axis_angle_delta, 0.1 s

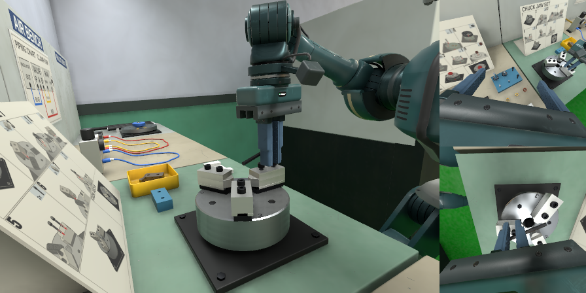R 463 -13 145, 0 0 -100, 90 44 0, 12. L 393 318 318, 76 -25 -60, -40 -91 -13, 110. Base. Camera 624 343 263, -19 -95 -24, -98 21 -6

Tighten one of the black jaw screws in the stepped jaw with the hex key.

right position: 1.8 -2.9 0.0; rotation: 0.05 -0.15 -0.99 3.6; gripper: 1.2
left position: 0.0 0.0 0.0
base: 0.0 0.0 0.0
